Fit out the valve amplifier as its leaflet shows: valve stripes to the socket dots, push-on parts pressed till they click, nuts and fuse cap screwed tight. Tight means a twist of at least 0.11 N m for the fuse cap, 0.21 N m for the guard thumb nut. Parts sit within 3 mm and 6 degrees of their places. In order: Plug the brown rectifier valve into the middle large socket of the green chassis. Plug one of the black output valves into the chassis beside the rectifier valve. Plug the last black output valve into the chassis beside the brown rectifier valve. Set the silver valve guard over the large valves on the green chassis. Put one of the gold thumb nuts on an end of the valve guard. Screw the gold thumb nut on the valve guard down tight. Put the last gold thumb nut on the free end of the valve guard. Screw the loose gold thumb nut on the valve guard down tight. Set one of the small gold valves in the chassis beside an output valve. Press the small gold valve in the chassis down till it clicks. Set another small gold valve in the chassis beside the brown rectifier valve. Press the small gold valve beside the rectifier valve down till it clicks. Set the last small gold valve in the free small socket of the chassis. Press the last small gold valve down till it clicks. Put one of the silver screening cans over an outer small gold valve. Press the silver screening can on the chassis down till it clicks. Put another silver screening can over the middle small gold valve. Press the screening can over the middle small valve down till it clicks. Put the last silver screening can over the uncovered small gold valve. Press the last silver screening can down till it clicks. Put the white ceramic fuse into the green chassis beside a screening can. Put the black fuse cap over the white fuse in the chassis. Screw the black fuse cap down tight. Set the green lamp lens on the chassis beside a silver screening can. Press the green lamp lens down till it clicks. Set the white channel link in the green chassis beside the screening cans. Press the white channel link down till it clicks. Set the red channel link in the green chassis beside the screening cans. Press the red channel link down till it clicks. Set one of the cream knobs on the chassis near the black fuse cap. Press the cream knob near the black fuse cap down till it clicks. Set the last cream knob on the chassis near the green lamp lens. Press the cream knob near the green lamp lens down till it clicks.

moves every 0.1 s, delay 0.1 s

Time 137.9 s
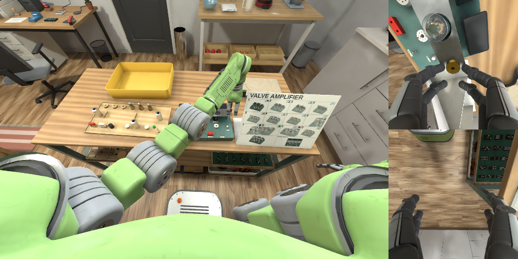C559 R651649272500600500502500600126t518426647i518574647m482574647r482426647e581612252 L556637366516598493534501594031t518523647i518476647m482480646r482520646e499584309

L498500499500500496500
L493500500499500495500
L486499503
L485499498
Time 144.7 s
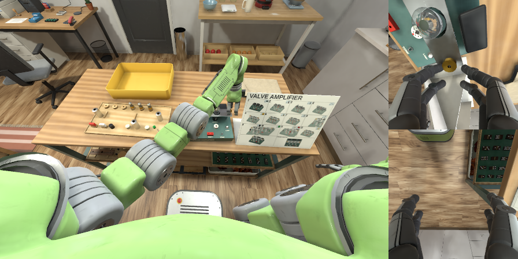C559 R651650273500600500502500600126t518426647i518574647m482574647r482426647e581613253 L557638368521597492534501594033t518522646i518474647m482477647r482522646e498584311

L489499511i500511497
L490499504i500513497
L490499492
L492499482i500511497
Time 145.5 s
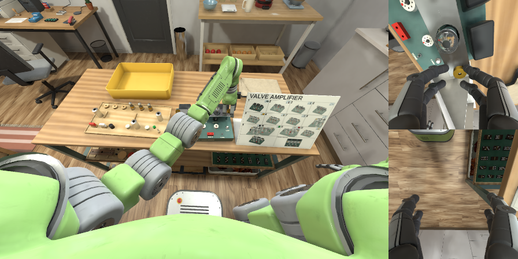C559 R652650272500600500502500600126t518426647i518574647m482574647r482426647e582613252 L552638364521597493534500594027t519526647i518483645m482477647r482522646e494591307

L514500495t500497499
L511500490t500496499
L508499487
L507499495t500493499
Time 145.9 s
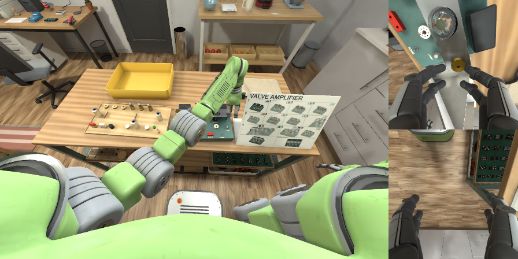C559 R652650272500600500502500600126t518426647i518574647m482574647r482426647e581613252 L557638362521597492534500594034t519527647i518478646m482477647r482522646e496589307

L507499507
L506499516t500494499
L503499520t500499500
L497499512t500502500
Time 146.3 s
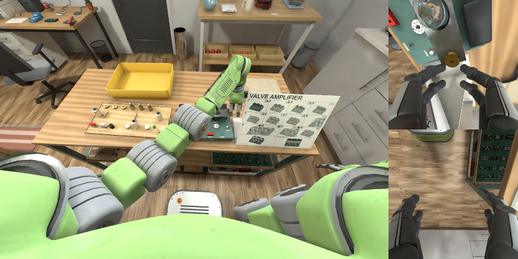C559 R652650272500600500502500600126t518426647i518574647m482574647r482426647e581613252 L561639366521597491535501594026t519520646i518478646m482477647r482522646e500585310

L491498501
L486499499
L484499502t500501500i500505499
L486499507i500506499
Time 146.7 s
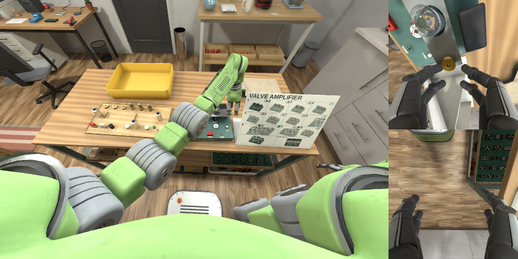C559 R651650273500600500502500600126t518426647i518574647m482574647r482426647e581613253 L557638368521597492534501594034t519522646i518472647m482477647r482522646e498584311

L489500510i500508499
L490500503i500509498
L490499491i500511498
L491498481i500509498
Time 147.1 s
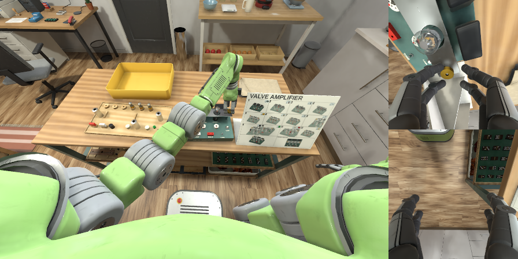C559 R652650272500600500502500600126t518426647i518574647m482574647r482426647e581613252 L553639369521597492534501594031t519523646i518476647m482477647r482522646e496585312

L494498478i500502500
L501499486i500497500
L507500497i500496501
L512500499
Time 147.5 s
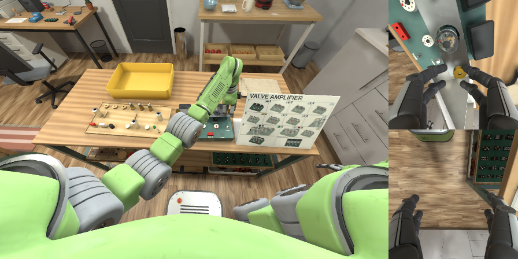C559 R652650272500600500502500600126t518426647i518574647m482574647r482426647e582613253 L552638364521597493534500594029t519525647i518480646m482477647r482522646e494591307

L514500495t499498500
L512500490t499497500i500499500
L508499487
L507499495t499494499
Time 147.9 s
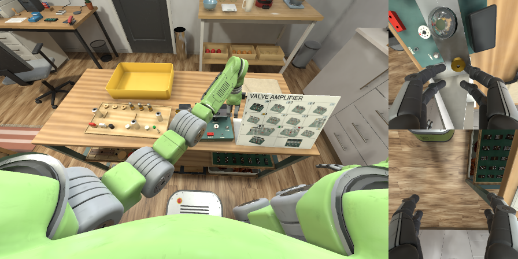C559 R652650272500600500502500600126t518426647i518574647m482574647r482426647e581613252 L557638362521597492534500594034t519527648i518478647m482477647r482522646e497589307

L508499507t499492498
L506499516
L503500520t500500499
L497499512t501502500
